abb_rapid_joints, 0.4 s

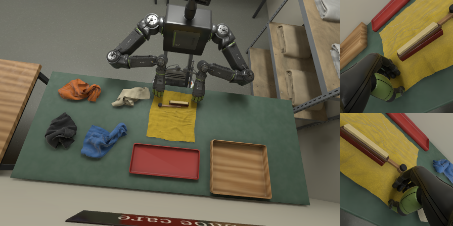R joints 70 42 -73 136 43 -101 83, 398 -116 15, 2 -1 -100, 100 0 2, 28, tips 15 25 124, 21 69 125, 4 68 125, -13 69 122, -27 70 109. L joints 71 39 -74 135 42 -102 84, 405 103 17, 3 0 -100, -100 -1 -3, 28, tips 15 -26 124, 21 -68 125, 4 -68 125, -13 -69 122, -28 -71 110. Torso joints 329. Base. Camera 899 -91 1005, -34 4 -94, -9 99 8
T_ROB_R: MoveAbsJ [70.1,41.9,-73.3,136.3,43.0,-100.9,82.8], vmax, fine, tool0;
T_ROB_R: g_MoveTo 28.3;
T_ROB_R: Set_thumb [14.8,25.1,123.9];
T_ROB_R: Set_index [21.2,68.6,125.2];
T_ROB_R: Set_middle [3.9,68.3,125.4];
T_ROB_R: Set_ring [-12.9,68.6,122.0];
T_ROB_R: Set_little [-27.2,70.3,109.5];
T_ROB_L: MoveAbsJ [70.7,39.2,-73.9,134.7,42.0,-101.7,84.0], vmax, fine, tool0;
T_ROB_L: g_MoveTo 27.6;
T_ROB_L: Set_thumb [14.9,-25.5,124.3];
T_ROB_L: Set_index [20.8,-67.9,125.0];
T_ROB_L: Set_middle [4.0,-68.3,125.2];
T_ROB_L: Set_ring [-12.7,-68.9,122.0];
T_ROB_L: Set_little [-27.8,-71.2,109.6];
Set_torso [329.0];
Set_base [0.0,0.0,0.0];

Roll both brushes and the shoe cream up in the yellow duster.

T_ROB_R: MoveAbsJ [70.0,42.0,-73.4,136.1,42.8,-100.7,82.7], vmax, fine, tool0;
T_ROB_R: g_MoveTo 20.1;
T_ROB_R: Set_thumb [14.8,29.1,124.9];
T_ROB_R: Set_index [21.2,64.5,125.2];
T_ROB_R: Set_middle [3.9,63.2,125.4];
T_ROB_R: Set_ring [-13.0,62.6,122.0];
T_ROB_R: Set_little [-27.2,65.3,109.5];
T_ROB_L: MoveAbsJ [70.6,39.2,-74.0,134.4,41.9,-101.5,83.9], vmax, fine, tool0;
T_ROB_L: g_MoveTo 18.4;
T_ROB_L: Set_thumb [14.9,-30.5,124.3];
T_ROB_L: Set_index [20.8,-63.9,125.0];
T_ROB_L: Set_middle [4.0,-63.3,125.2];
T_ROB_L: Set_ring [-12.7,-62.9,122.0];
T_ROB_L: Set_little [-27.8,-66.2,109.6];
